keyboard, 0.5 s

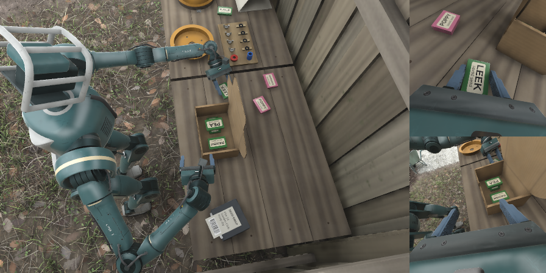R -26 1000 344, -5 57 82, 100 -1 6, 95. L 104 1152 743, 37 62 -69, -88 -1 -48, 54. Base. Camera 1171, 0 92 40, 100 0 0

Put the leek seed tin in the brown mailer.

L> a16 r33 s2 k1 e2 x9
